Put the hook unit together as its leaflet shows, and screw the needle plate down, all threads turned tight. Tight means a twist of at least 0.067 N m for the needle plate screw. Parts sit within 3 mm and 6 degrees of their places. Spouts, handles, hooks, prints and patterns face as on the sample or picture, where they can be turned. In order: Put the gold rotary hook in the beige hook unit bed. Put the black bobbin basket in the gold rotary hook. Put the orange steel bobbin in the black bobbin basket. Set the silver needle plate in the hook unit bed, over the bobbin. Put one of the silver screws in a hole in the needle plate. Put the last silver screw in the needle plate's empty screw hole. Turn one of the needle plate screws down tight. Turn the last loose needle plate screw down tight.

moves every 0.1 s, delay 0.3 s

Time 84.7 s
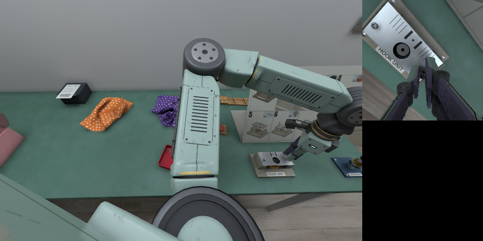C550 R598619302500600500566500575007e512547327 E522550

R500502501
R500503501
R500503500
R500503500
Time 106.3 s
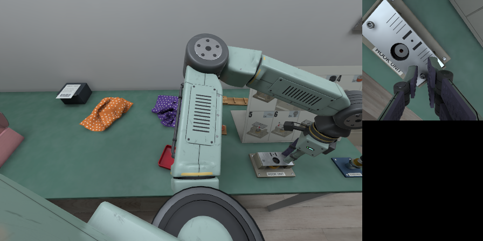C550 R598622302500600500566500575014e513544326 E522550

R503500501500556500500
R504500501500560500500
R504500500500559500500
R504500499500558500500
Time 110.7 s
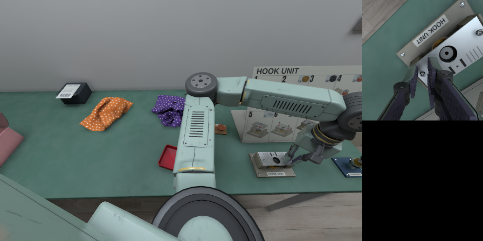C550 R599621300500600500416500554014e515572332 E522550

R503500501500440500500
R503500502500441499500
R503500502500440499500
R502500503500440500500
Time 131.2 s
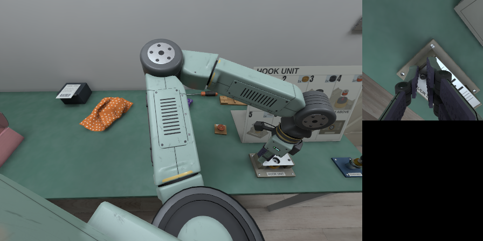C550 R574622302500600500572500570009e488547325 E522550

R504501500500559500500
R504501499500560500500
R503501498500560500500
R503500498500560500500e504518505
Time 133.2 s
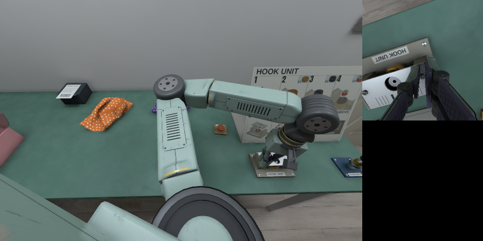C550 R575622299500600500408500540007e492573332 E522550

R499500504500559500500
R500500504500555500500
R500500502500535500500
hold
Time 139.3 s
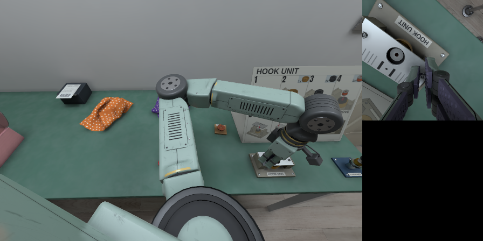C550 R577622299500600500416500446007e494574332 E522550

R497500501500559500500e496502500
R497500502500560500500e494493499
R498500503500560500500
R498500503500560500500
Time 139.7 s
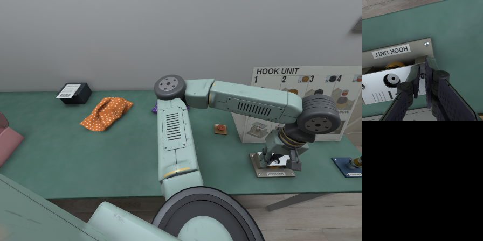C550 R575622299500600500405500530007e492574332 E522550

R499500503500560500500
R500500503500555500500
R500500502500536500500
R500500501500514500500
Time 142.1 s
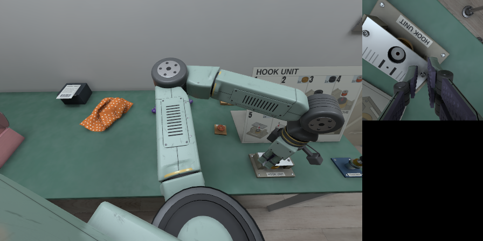C550 R577622300500600500430500428014e492559330 E522550

R499500503500442500500
R499500503500441500500e498497499
R498500503500442500500e497501500
R497500503500442500500e498497498
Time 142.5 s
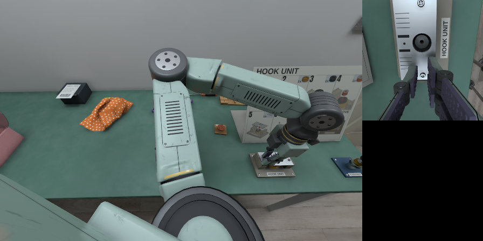C550 R578621301500600500509500400014e491552328 E522550

R497500502500441500500e496502500
R497500500500442500500
R497501500500441500500e497501500
R497501499500441500500e497502500
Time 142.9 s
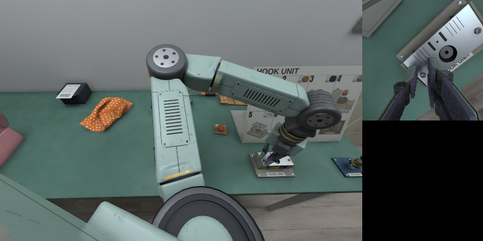C550 R577622302500600500582500442014e490550327 E522550

R497501499500442500500
R497501499500446500500
R498501499500466500500
R499501500500488500500
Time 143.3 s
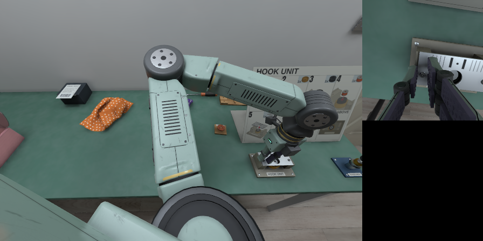C550 R576622302500600500597500525014e489551327 E522550

R500500500
R500500500500500500500
R500500500500500500486
hold
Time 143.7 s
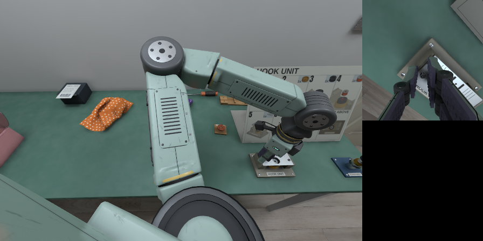C550 R575622302500600500572500569014e489545325 E522550

hold
hold
hold
hold
hold
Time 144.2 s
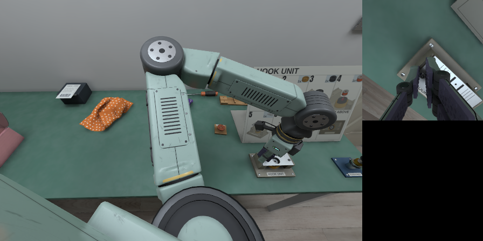C550 R575622302500600500572500570008e488545325 E522550

hold
R501500500500504500500
R502500501500524500500e501512505
R503500501500545500500
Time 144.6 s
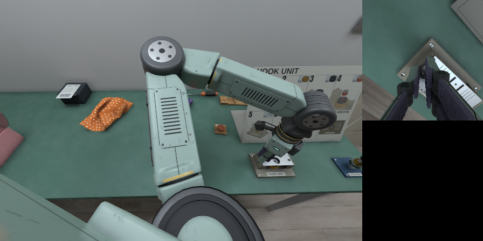C550 R575622302500600500572500570007e489545325 E522550

R503500501500556500500
R504500501500559500500
R504500500500558500500
R504500499500558500500e503521507
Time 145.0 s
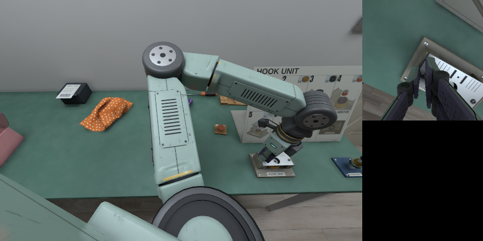C550 R575622302500600500591500542007e489549326 E522550

R503500498499559500500
R503500498499558499500
R502500497499560499500
R502500497500559500500
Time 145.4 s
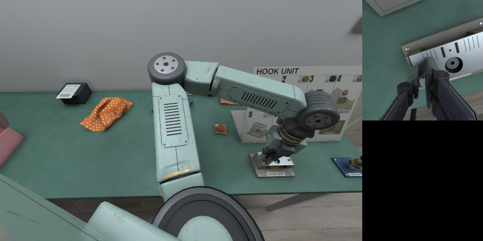C550 R577622302499600501591501458007e491557329 E522550

R501500497500559500500
R500500497500558500500
R500500497500559500500
R499500497500559500500e502515502
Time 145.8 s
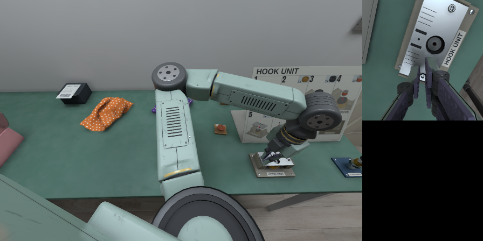C550 R578622301500600500527500404007e492564331 E522550

R498500497499558500500
R498500498499559500500
R497500499500559500500
R497500499500558500500
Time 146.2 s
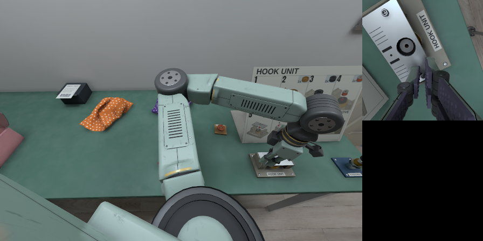C550 R577622300500600501445500416007e493569332 E522550

R497500500500559500500e497497499
R497500501500559500500
R497500501500559500500
R498500502500558500500e498505500
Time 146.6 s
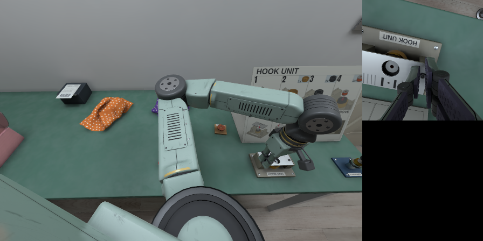C550 R576622299500600500401500488007e493574332 E522550

R498500502500559500500e495491499
R499500503500558500500
R499500503501559500500
R500500503500555500500
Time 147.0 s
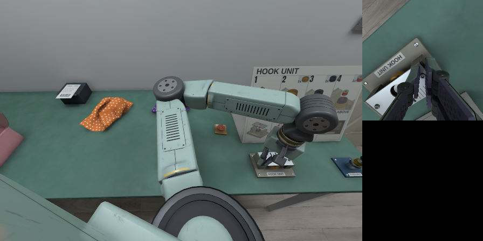C550 R575622299500600500427500568007e491575332 E522550

R500500502500536500500
R500500501500514500500
hold
hold
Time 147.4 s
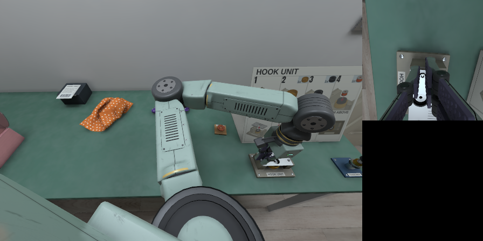C550 R574623301500600500501500600007e490575332 E522550

R500500500500500500510
R500500500500500500507
hold
hold
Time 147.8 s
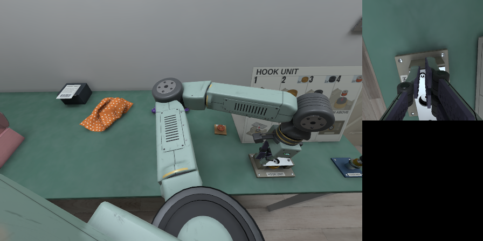C550 R574623301500600500513500599007e490576332 E522550

hold
hold
R500499499500477500500
R500498497500455500500
R501499497500446500500
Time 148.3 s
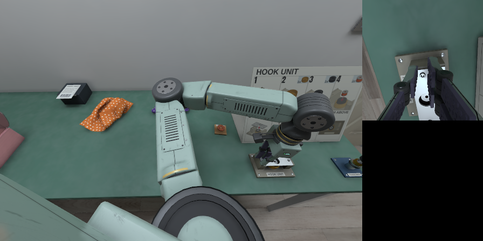C550 R574623301500600500513500599014e491576332 E522550

R501501497500449500500
R501501498500468500500
R501501499500488500500
R500500500
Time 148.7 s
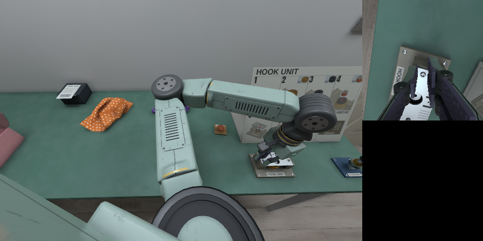C550 R574622300500600500461500592014e490572332 E522550

hold
R500500500500500500486
hold
hold
R500500500
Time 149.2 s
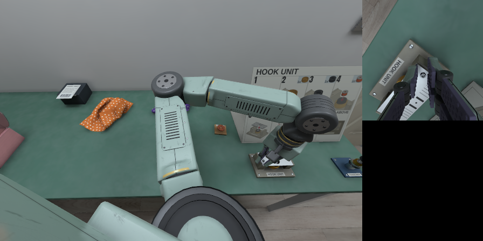C550 R575622300500600500437500577014e491570331 E522550

hold
hold
hold
hold
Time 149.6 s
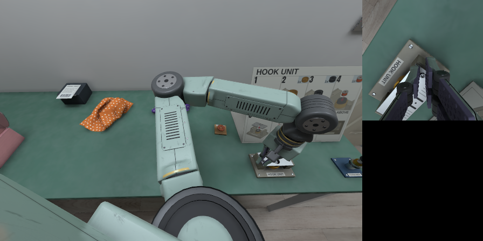C550 R575623300500600500436500577008e491570331 E522550

R500500500500504500500
R500500501500525500500
R499500503500547500500
R499500503499558500500
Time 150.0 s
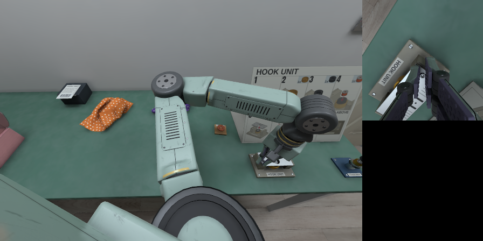C550 R575623300500600500436500577007e491570331 E522550

R499500503500556500500
R500500502500535500500
hold
hold
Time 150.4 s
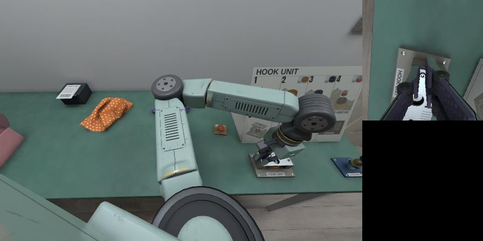C550 R574623301500600500488500599007e490574332 E522550

hold
R500500500500500500510
R500500500500500500507
hold
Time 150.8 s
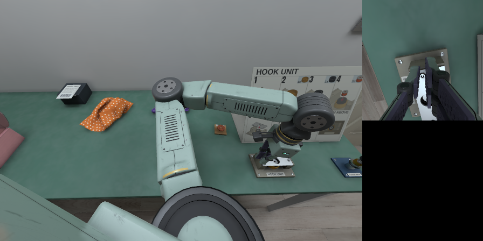C550 R574623301500600500518500598007e490576332 E522550

hold
hold
hold
R500492500
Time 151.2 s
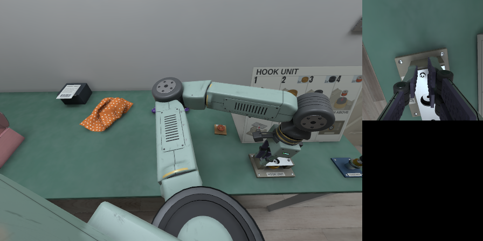C550 R574623301500600500518500598015e490576332 E522550

R500482500500500500540
R500471500500500500540
R500463500500500500540
R500459500500500500538
R500461500
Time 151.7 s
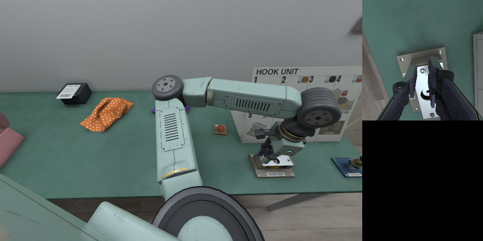C550 R574618301500600500518500598018e491574332 E522550

R500471500
R500481500
R500491500
hold
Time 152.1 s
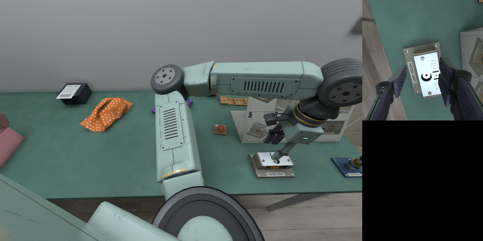C550 R574601301500600500518500598052e492565331 E522550

hold
hold
hold
hold
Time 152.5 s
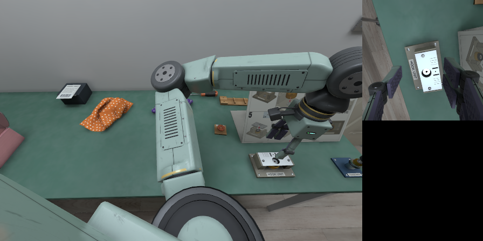C550 R574597301500600500518500598060e493562331 E522550

hold
hold
hold
hold
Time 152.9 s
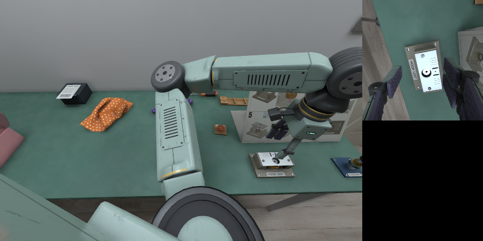C550 R574598301500600500518500598060e493562331 E522550

hold
hold
hold
hold
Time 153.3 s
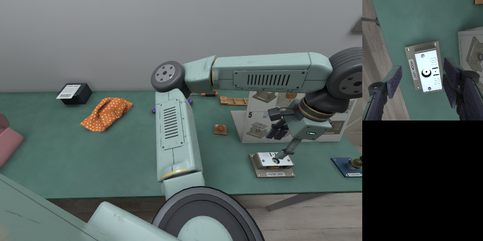C550 R574598301500600500518500598060e493562331 E522550

done
